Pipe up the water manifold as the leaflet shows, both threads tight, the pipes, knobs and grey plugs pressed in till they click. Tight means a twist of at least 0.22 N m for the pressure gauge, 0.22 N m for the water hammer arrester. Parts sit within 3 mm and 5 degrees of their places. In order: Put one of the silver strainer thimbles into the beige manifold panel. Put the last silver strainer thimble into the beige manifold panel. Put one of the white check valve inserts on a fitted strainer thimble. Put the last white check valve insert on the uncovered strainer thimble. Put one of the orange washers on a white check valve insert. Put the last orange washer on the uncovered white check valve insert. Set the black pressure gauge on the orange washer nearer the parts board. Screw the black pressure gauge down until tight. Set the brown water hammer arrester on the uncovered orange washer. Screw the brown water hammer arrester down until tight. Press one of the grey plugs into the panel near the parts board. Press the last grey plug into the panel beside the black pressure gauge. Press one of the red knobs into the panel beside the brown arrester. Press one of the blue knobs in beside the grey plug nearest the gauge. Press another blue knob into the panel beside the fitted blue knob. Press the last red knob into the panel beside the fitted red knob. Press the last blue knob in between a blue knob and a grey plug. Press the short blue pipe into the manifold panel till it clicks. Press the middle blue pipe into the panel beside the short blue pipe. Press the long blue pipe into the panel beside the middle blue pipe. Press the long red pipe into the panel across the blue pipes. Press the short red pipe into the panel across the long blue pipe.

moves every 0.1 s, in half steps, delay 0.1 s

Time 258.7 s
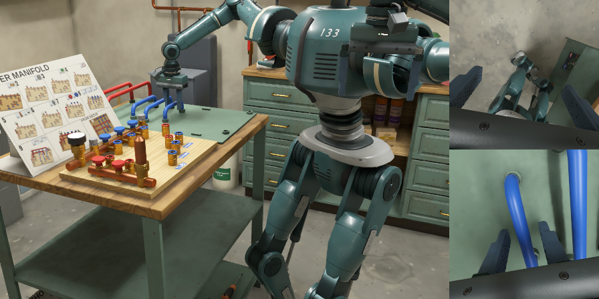C523 R453626650500600501408499540040e516534661 L574559448500600499405500531110e638538427

hold
hold
hold
hold
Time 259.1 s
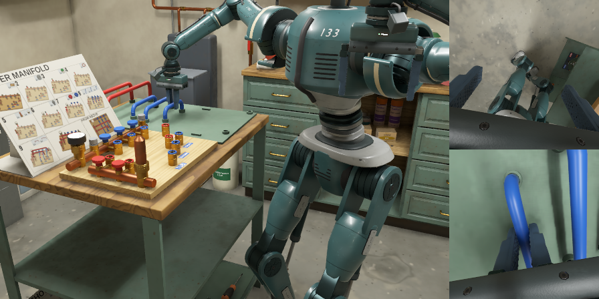C523 R453626650500600501408499540015e516534661 L574559448500600499405500531110e638538427

hold
hold
R500488500
R500470500
R500444500
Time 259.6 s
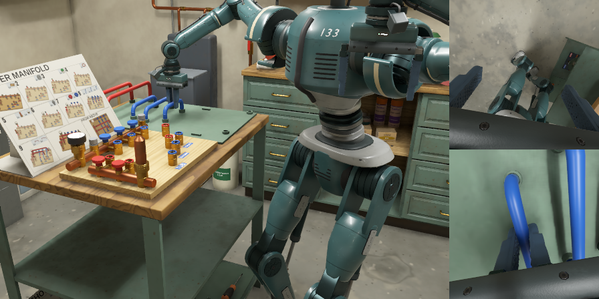C523 R453625650500600501408499540014e516533661 L574559448500600499405500531110e638538427

R500426500500496500500
R501424493501484499500
R501430482500472500500
R498450466500466500500
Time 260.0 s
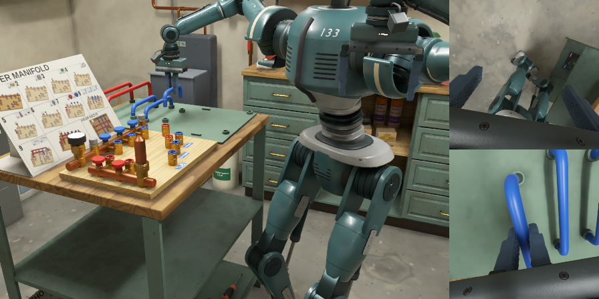C523 R453609649500600502405499532014e521530662 L574559448500600499405500531110e637538427

R498472455499464499500
R499488448499464499500e489512501
R499494445500464500500
R497496443500462500500
